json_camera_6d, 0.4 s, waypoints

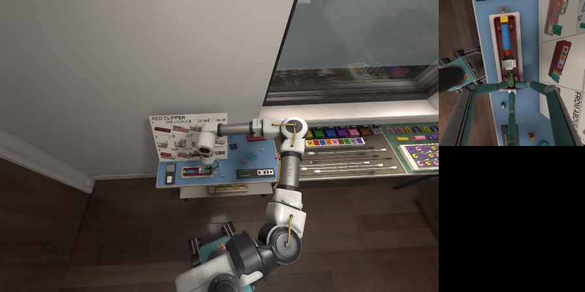R -56 132 1027, 1 49 87, 54 -74 41, 18, tips 0 -15 199, 14 8 199, -14 8 199. Base. Head -22 60. Camera 1010, 0 -49 -87
{"arm": {"position": [-0.056, 0.132, 1.027], "rotation": [-0.844, -0.463, 0.271, 0.536, -0.737, 0.411], "gripper": 0.018, "thumb": [0.000, -0.015, 0.199], "index": [0.014, 0.008, 0.199], "middle": [-0.014, 0.008, 0.199]}, "base": [0.000, 0.000, 0.000], "head": [-0.392, 1.049]}

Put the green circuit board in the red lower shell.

{"arm": {"position": [-0.056, 0.126, 1.017], "rotation": [-0.844, -0.463, 0.271, 0.536, -0.737, 0.411], "gripper": 0.019, "thumb": [0.000, -0.016, 0.199], "index": [0.014, 0.008, 0.199], "middle": [-0.014, 0.008, 0.199]}, "base": [0.000, 0.000, 0.000], "head": [-0.392, 1.049]}
